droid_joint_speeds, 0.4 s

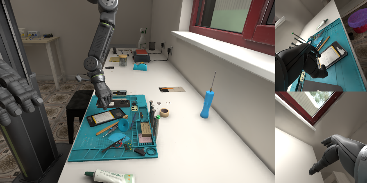R joints -29 24 22 119 26 -27 5, 430 -406 1049, 54 -8 -84, 83 -12 55, 81, tips 13 -10 103, 18 89 104, 3 90 105, -11 90 102, -24 88 86. L joints 60 7 -145 79 163 38 -59, 363 0 790, 4 -1 -100, -70 71 -4, 16, tips 14 -19 90, 14 -60 91, 5 -37 57, -8 -34 50, -18 -34 46. Torso joints 928. Base. Camera 638 -551 1180, -18 87 -45, 98 21 2

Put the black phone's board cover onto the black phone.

[0.00, 0.01, 0.00, -0.01, 0.01, 0.01, 0.00, 0.00, 0.000, 0.000, 0.000, 0.000, 0.000, 0.000, 0.000, 0.000, 0.000, 0.000, 0.000, 0.000, 0.000, 0.000, 0.000, -0.50, 1.18, 0.59, 0.78, -0.84, 0.65, -0.47, 0.60, -0.003, 0.015, 0.001, -0.001, -0.017, -0.001, 0.000, 0.000, 0.008, 0.000, 0.002, 0.008, 0.000, 0.002, 0.006, 0.001, 0.000, 0.000, 0.000]
